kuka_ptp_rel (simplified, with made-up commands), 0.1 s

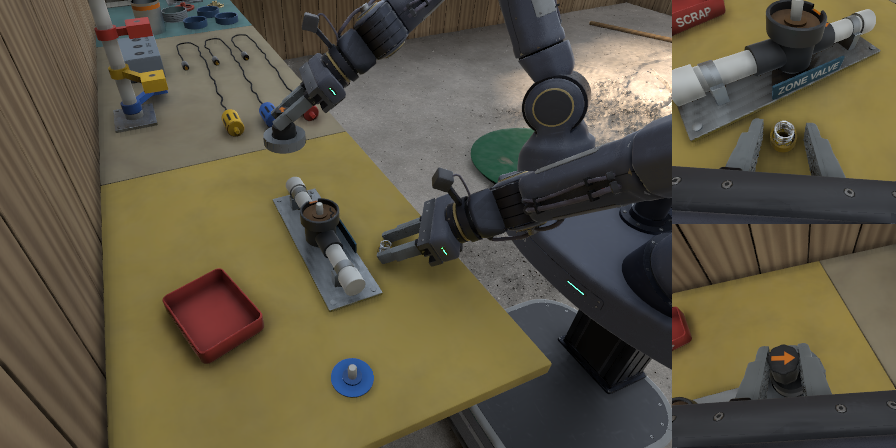R joints 50 17 52 109 -94 27 -109, 571 -327 166, 79 -14 -60, -18 -98 0, 27. L joints -10 50 28 122 30 -42 123, 468 -90 20, 67 -48 -56, -58 -81 0, 40. Torso joints 401. Base. Camera 746 397 544, -27 -71 -65, -93 37 -2

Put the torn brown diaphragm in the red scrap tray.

R: GRIP(17.9)
L: PTP_REL {A1 -0.92, A2 -1.54, A3 -0.08, A4 -0.82, A5 2.25, A6 1.71, A7 -1.13}
